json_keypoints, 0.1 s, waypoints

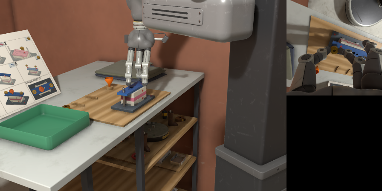R 573 -100 107, -1 2 -100, -70 71 2, 20, tips 0 -23 175, 30 95 176, 0 21 177, -30 95 176. Base. Camera -502 586 470, 79 -51 -33, -55 -84 -3
{"arm": {"points": [574.3, -101.9, 226.9, 586.8, -113.9, 106.5, 558.4, -85.3, 107.4], "thumb": [0.0, -23.1, 175.3], "index": [30.3, 94.5, 176.0], "middle": [0.0, 20.6, 177.4], "ring": [-30.3, 94.9, 175.7]}, "base": [0.0, 0.0, 0.000]}

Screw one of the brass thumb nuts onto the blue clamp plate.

{"arm": {"points": [575.3, -101.9, 222.7, 581.9, -108.2, 102.4, 563.7, -89.9, 103.2], "thumb": [0.0, -4.0, 167.8], "index": [30.3, 95.0, 175.9], "middle": [0.0, -6.5, 165.4], "ring": [-30.3, 95.5, 175.7]}, "base": [0.8, 0.0, 0.000]}
